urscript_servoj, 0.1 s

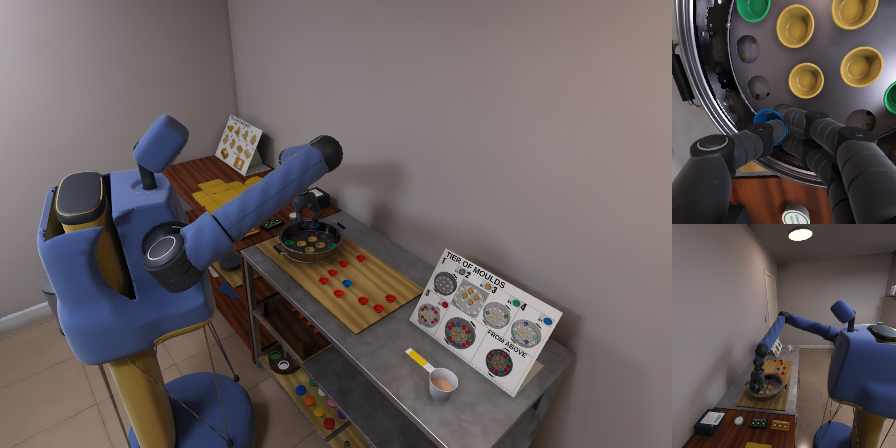R joints 114 -8 -112 95 -66 8 16, 702 266 83, 24 -1 -97, -97 8 -24, 0, tips 0 -9 176, 15 9 177, -15 9 177. Torso joints 584. Base. Camera 60 -1252 1093, 39 76 -52, 90 -44 2
servoj([1.9848, -0.1378, -1.9620, 1.6500, -1.1597, 0.1404, 0.2875])
rq_move(255)
set_thumb([0.000, -0.009, 0.176])
set_index([0.015, 0.009, 0.177])
set_middle([-0.015, 0.009, 0.177])
set_torso([0.584])
set_base([0.000, 0.000, 0.0000])

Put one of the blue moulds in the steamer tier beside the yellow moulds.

servoj([1.9804, -0.1397, -1.9645, 1.6480, -1.1582, 0.1368, 0.2874])
set_thumb([0.000, -0.005, 0.175])
set_index([0.015, 0.005, 0.176])
set_middle([-0.015, 0.005, 0.176])
set_base([0.000, 0.000, -0.0002])
